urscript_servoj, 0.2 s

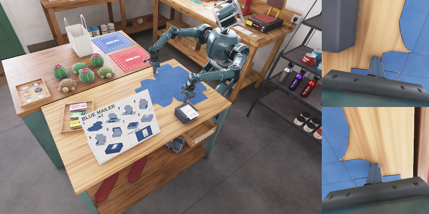R joints 101 17 -114 48 115 -81 28, 620 -171 13, 0 6 -100, -3 -100 -6, 0. L joints 100 32 -106 60 102 -76 25, 627 250 14, 14 -5 -99, -3 -100 5, 0. Torso joints 248. Base. Camera 1426 1004 1054, -42 -55 -72, -82 57 4
servoj([1.7619, 0.2957, -1.9860, 0.8325, 2.0024, -1.4176, 0.4933]) # right
rq_move(255) # right
servoj([1.7376, 0.5532, -1.8554, 1.0406, 1.7781, -1.3233, 0.4299]) # left
rq_move(255) # left
set_torso([0.248])
set_base([0.000, 0.000, 0.0000])

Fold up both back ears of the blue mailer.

servoj([1.7673, 0.2799, -1.9754, 0.8320, 2.0043, -1.4264, 0.5082]) # right
servoj([1.7422, 0.5396, -1.8463, 1.0455, 1.7797, -1.3297, 0.4471]) # left
rq_move(254) # left
